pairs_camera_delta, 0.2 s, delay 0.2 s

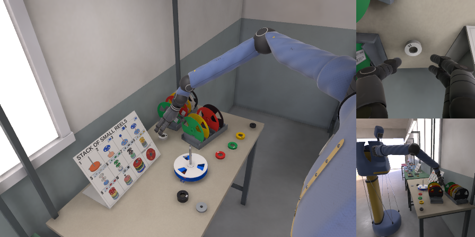R -89 59 1575, -40 66 64, -50 43 -75, 70, tips 0 -47 177, 15 46 178, -15 46 178. Base. Camera 1040, -4 -81 -58

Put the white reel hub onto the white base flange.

position x=-5 y=+15 z=+18 grip=+1 thumb thumb_x=+0 thumb_y=+0 thumb_z=+0 index index_x=+0 index_y=+0 index_z=+0 middle middle_x=+0 middle_y=+0 middle_z=+0
